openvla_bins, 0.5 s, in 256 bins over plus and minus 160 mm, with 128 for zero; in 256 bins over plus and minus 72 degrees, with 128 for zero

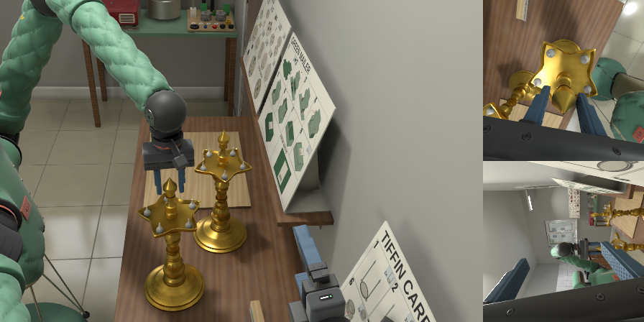R 94 151 734, -19 -64 74, 9 74 67, 110. L -168 63 1118, -5 80 59, -98 9 -20, 41. Camera 1087, 5 -80 -59

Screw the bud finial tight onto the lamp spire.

127 128 127 128 128 128 255 127 128 127 127 143 139 1
